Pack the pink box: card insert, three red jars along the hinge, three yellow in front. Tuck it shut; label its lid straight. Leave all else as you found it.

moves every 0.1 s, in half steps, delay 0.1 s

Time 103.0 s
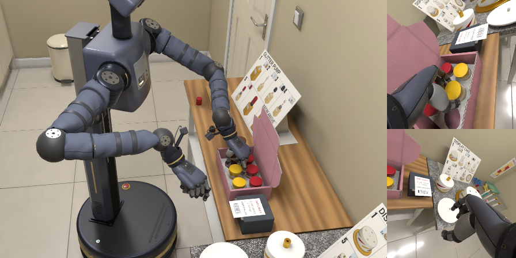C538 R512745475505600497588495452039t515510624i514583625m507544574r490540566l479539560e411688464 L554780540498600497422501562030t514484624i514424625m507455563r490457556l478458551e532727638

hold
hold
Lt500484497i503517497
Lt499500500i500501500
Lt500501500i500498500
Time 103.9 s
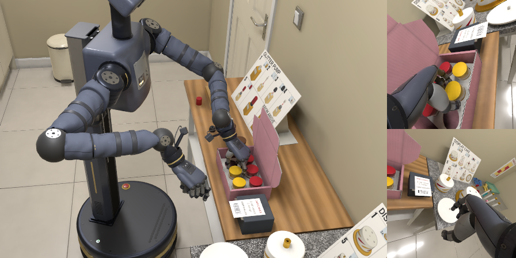C538 R512745475505600497588495452039t515510624i514583625m507544574r490540566l479539560e411688464 L554780540498600496422501562035t514487624i514421625m507455563r490457556l478458551e532728638

Lt501501500i501497500r500501505l500501504
L500488502i501500500m500500506r500501503l501502504
L498466502t500499500m500500505r500499504l501501504e511480502
L497454513t500503500i501496500m500501505l501501504e515474513
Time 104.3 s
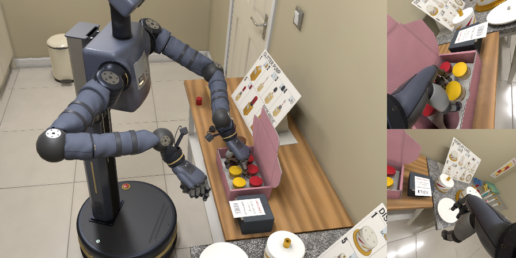C538 R512745475505600497588495452039t515510624i514583625m507544574r490540566l479539560e411688464 L554780540498600497422501562040t515491624i515416625m507456569r490459560l478460555e532727638

L493460532i500496500r500499503
L491470559r500500502
L487476587500500502500
L485478604r500501501
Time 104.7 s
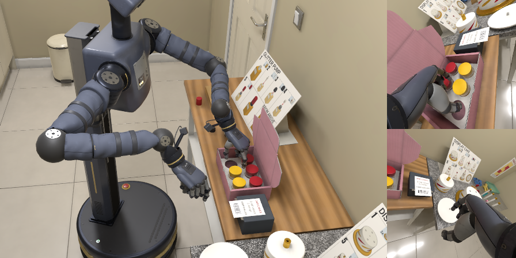C538 R512745475505600497588495452039t515510624i514583625m507544574r490540566l479539560e411688464 L553771547498600496422501562044t515493624i515413625m507457574r490458564l479461559e535724645

L486480610r500501501e502486608
L488482611e496480610
L488482611
L490482611
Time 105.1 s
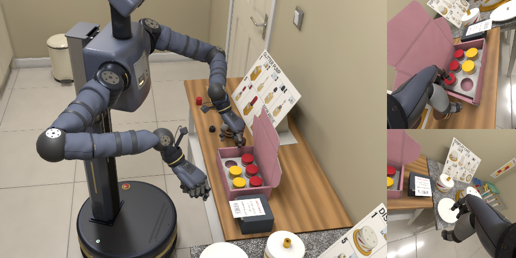C538 R512745475505600497588495452039t515510624i514583625m507544574r490540566l479539560e411688464 L550767569498600496422501562044t515494624i515413625m507457574r490460566l479461559e535721668

L492484610
L495486612
L495486612e453464609
L496486612500496500500e445456603
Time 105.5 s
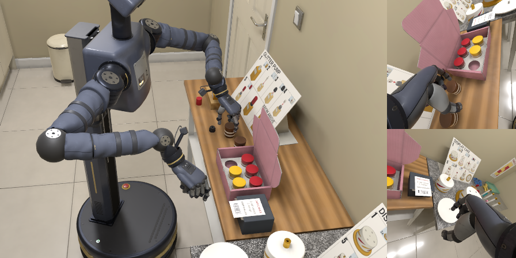C538 R512745475505600497588495452039t515510624i514583625m507544574r490540566l479539560e411688464 L547763593498600496422501562044t515494624i515413625m507457574r490460566l479461559e527717691

L498484611500494500500e434458599
L500486611502492502500e427460594
L502488610500490502500e421454586
L506486609500490502500
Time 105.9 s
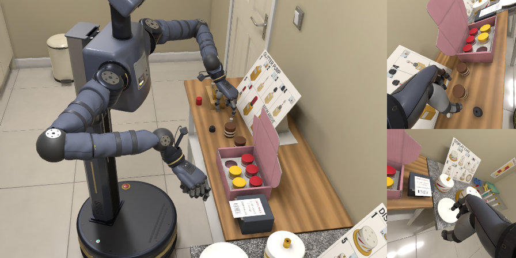C538 R512745475505600497588495452039t515510624i514583625m507544574r490540566l479539560e411688464 L547760617498600496419501559044t515494624i515413625m507457574r490460566l479461559e513708713

L509486611500488500500
L511486610500488500500
L513488610502488502500
L517488611502488502500
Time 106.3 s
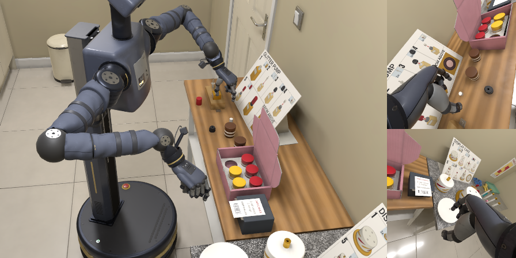C538 R512745475505600497588495452039t515510624i514583625m507544574r490540566l479539560e411688464 L548757640498600496415501552044t515494624i515413625m507457574r490460566l479461559e494698728

L521490610500486500500
L523490610500486500500
L524490607500486500500
L530490606500486500500
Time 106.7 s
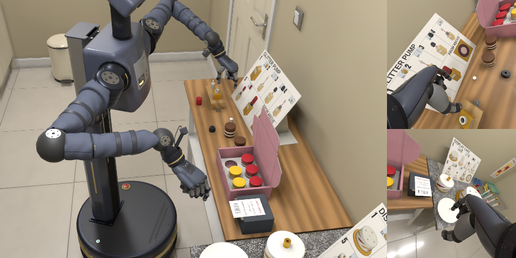C538 R512745475505600497588495452039t515510624i514583625m507544574r490540566l479539560e411688464 L552755664498600496410500544044t515494624i515413625m507457574r490460566l479461559e477689734

L536492607500486500500
L540492604500486500500
L546494602502486500500
L551496599502486500500
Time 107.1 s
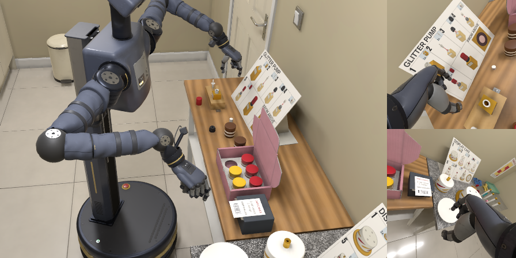C538 R512745475505600497588495452039t515510624i514583625m507544574r490540566l479539560e411688464 L559753686499600496406500534044t515494624i515413625m507457574r490460566l479461559e469685735

L557498596500486500500
L563500590500486500500
L570502585502488500500
L579506577502488500500
